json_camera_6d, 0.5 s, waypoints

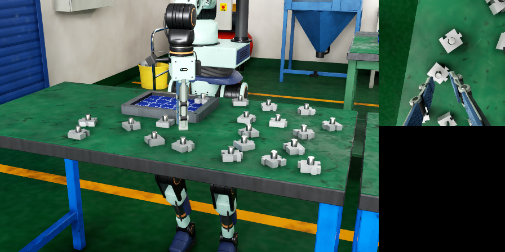R -20 -18 1249, 0 94 34, -14 -34 93, 37. Base. Camera 480, 0 -94 -33
{"arm": {"position": [-0.020, -0.018, 1.249], "rotation": [-0.991, 0.049, -0.127, -0.136, -0.337, 0.932], "gripper": 0.037}, "base": [0.000, 0.000, 0.000]}

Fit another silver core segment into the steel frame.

{"arm": {"position": [-0.019, 0.000, 1.245], "rotation": [-0.988, 0.052, -0.144, -0.154, -0.319, 0.935], "gripper": 0.037}, "base": [0.000, 0.000, 0.000]}
